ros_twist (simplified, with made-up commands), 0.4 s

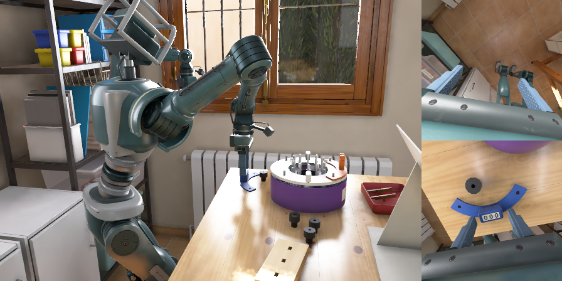R 322 -226 47, -2 -3 -100, -66 -75 3, 62. L 384 324 186, 0 0 -100, 0 -100 0, 110. Base. Camera -310 -1176 465, 46 85 -27, 88 -48 -3

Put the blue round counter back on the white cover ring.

right_twist: {linear: {x: 0.002, y: 0.001, z: -0.005}, angular: {x: 0.00, y: 0.00, z: 0.02}}
right_gripper: {position: 0.059}
left_twist: {linear: {x: 0.000, y: 0.000, z: 0.000}, angular: {x: 0.00, y: 0.00, z: 0.00}}
left_gripper: {position: 0.110}
cmd_vel: {linear: {x: 0.000, y: 0.000}, angular: {z: 0.000}}
